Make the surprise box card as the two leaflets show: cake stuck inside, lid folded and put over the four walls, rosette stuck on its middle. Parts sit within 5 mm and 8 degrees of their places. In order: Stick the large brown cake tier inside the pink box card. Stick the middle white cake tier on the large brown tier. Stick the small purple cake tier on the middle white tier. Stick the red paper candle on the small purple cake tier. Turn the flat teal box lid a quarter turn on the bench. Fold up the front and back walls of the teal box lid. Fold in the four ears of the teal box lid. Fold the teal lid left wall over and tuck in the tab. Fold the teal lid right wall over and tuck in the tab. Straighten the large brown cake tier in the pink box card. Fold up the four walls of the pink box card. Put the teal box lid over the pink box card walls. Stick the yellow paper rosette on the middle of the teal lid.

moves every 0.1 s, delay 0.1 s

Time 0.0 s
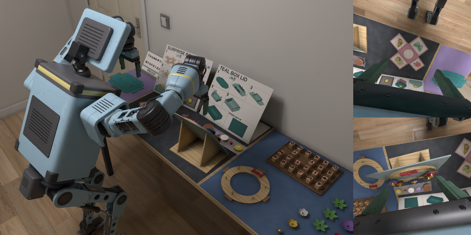C538 R516707527501600501429500570110e477667461 L440699595500600500429500570110e384662646

hold
R500497500 L500497499e507508502
R500489500e503496498 L499489499e516516504
R500481500e504491498 L500482500e519516503
R500480500e503486498 L500480500e517510500
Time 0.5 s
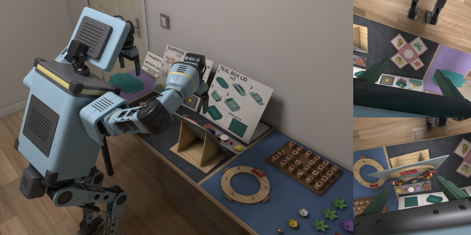C538 R516703527501600501429500570110e478666461 L439696595500600500429500570110e387666647

R500485500e502487499 L500485500e514508498
R500492500e502493500 L501492500e511510498
L501500500e507508498
Le503504499
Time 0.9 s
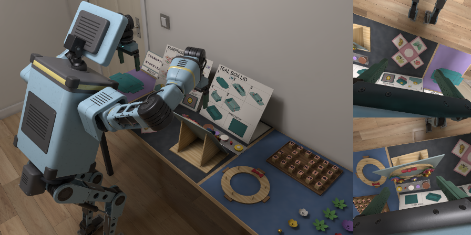C538 R516698527501600501429500570110e479661461 L440690595500600499429500570110e393670647

R500500500
hold
hold
B500499500
B500497500
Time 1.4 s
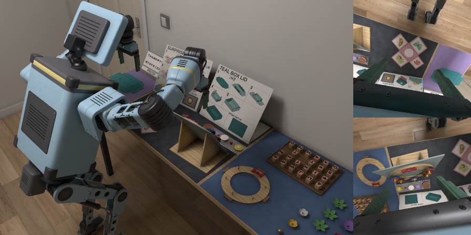C538 R516698527501600501429500570110e479661461 L440691595500600500429500570110e394671647

B501494499
B502491499
L501500500 B502488499
B502485499
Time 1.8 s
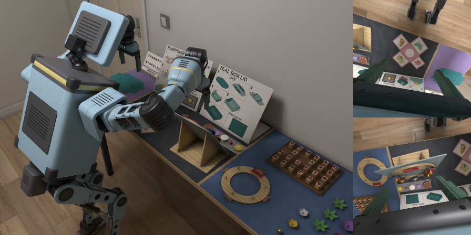C538 R517698525501600501429500570110e481661460 L441690594500600500429500570110e396671645

B502482498
B502479497
B503477497
B504475498
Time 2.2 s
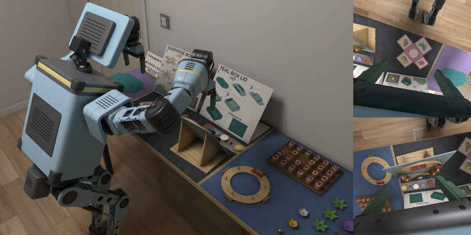C538 R523698520501600501429500571110e486661454 L448690589500600500429500571110e402671641

B504473498
B504471497
B504468496
B504466496
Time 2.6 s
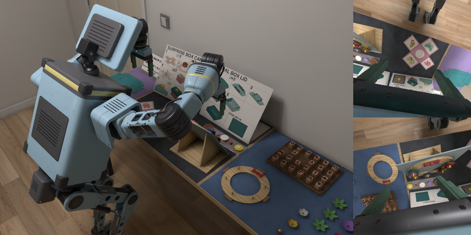C538 R533698512501600501430500571110e495661447 L458691581500600499430501571110e413671633

B504465496
B505464496
B505463496
B505462496
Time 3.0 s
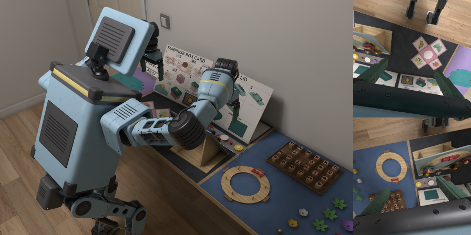C538 R544698500501600501431500572110e506661436 L470690571500600500431500572110e426671624

B505461496
B505460496
B505460496
B506460496
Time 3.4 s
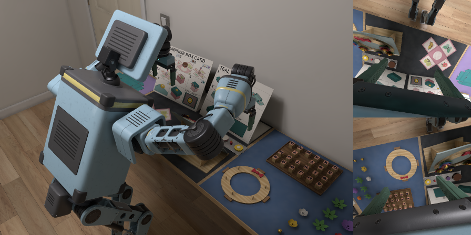C538 R557698488501600501432500573110e518661424 L484690559500600500432500573110e440671613

B506459496
B505460496
B505461496
B505462496
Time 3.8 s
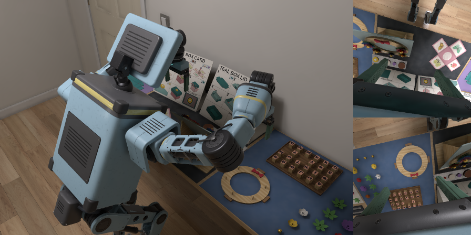C538 R571698475501600501433500574110e531661411 L498691547500600500433500574110e455671601

B505463496
B505464496
B505465496
B504467497
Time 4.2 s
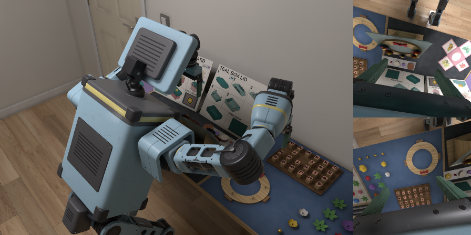C538 R583698463501600501434500575110e542661400 L511690536500600500433500575110e469671590

B504469497
B504470497
B504472497
B503474497
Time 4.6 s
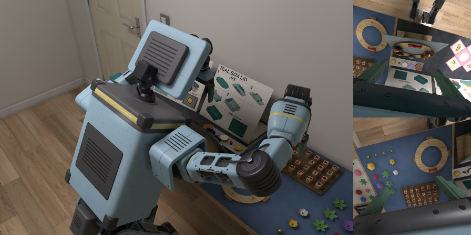C538 R593698452501600501434500575110e552661390 L522690526500600500434500575110e480671581

B503477497
B503480498
B502483498
B502485499
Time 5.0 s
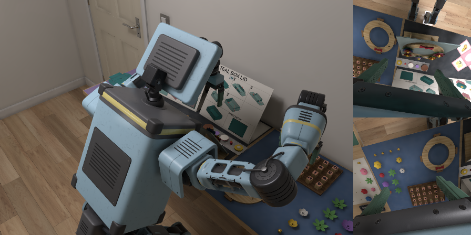C538 R601698444501600501435500576110e559661382 L530690518500600500435500576110e489671574

B502488499
B501491499
B500494499
B500496500
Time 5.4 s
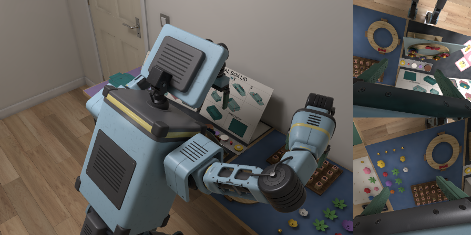C538 R605698440501600501435500576110e562661378 L535691515500600500435500576110e493671570

hold
hold
hold
hold
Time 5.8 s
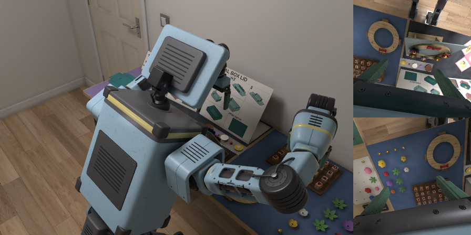C538 R605698440501600501435500576110e563661377 L535690514500600500435500576110e494671569

hold
hold
L501511508500498500474e492498510
L501522518500495500500e484496520
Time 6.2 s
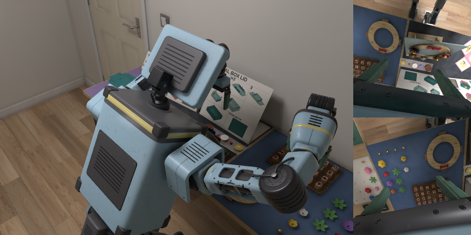C538 R605698440501600501435500576110e563661377 L535690514500600500435500576110e494671569

L501532527500493500500e477494526
L501537530500492500500e474492526
L501540532500491500500e476499525
L502540532500491500500e482511524
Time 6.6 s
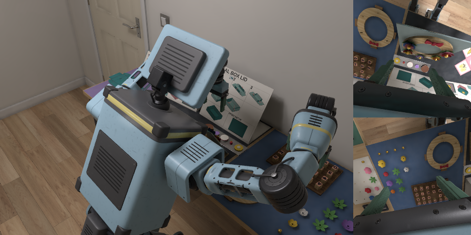C538 R605698440501600501435500576110e563661377 L535705526500600500427500568084e485668579

L502541533500491500500e487521523
L502541533500491500500e486523523
L502541532500491500500
L502540531500491500500
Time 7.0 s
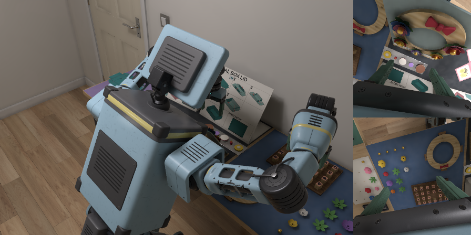C538 R605698440501600501435500576110e563661377 L536723540500600500418500558084e478675589

L502540532500491500500
L501541533500491500500
L501541533500491500500
L502541532500491500500
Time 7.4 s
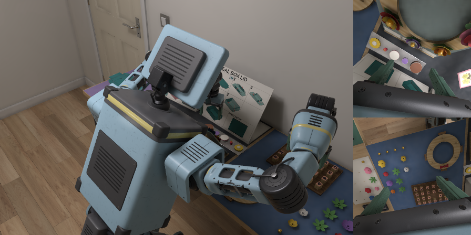C538 R605698440501600501435500576110e563661377 L536740553500600499411500546084e473686596

L502540532501492500500
L502539531501492500500
L501533526500493500500
L501525520500494500500
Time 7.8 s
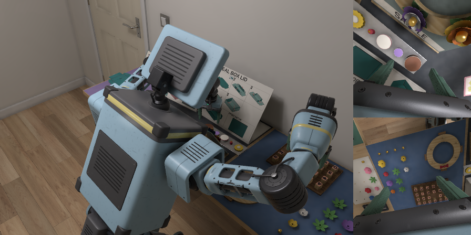C538 R605698440501600501435500576110e563661377 L537758567499600500406499535084e468696600

L501513511
hold
hold
hold
L500500500
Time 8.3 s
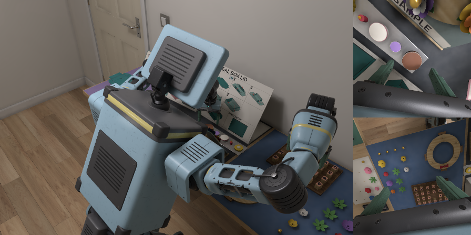C538 R605698440501600501435500576110e563661377 L537762571500600500405500531084e466699601

L500502500
L500513500
L501524501
L500529501
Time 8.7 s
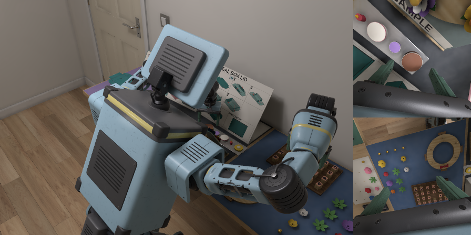C538 R605698440501600501435500576110e563661377 L537766571500600500405500531084e466700601

L500525501
L500516500
hold
hold
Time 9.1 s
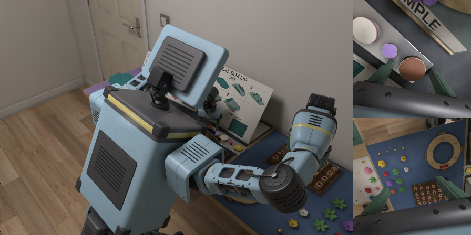C538 R605698440501600501435500576110e563661377 L537775571500600500405500531084e467706600

hold
L500500500500500499468
hold
L500500500500500500500
hold
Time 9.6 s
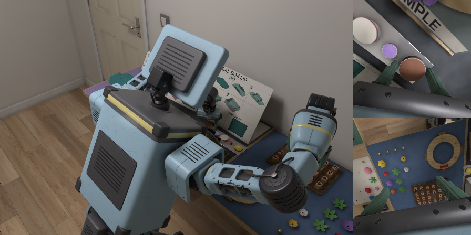C538 R605698440501600501435500576110e563661377 L537775571500600500405500531060e467706600

hold
hold
L499493500
L499480501
L491474506500502500500
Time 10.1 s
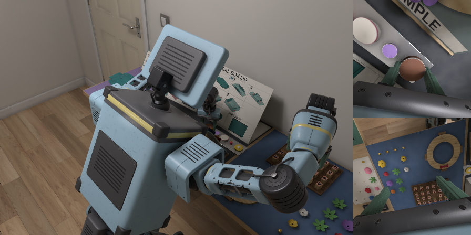C538 R605698440501600501435500576110e563661377 L537774571500600500405500531054e467706600

L477478515500505500500
L465487522500508500500
L459494527500510500500
L457499528500510501500
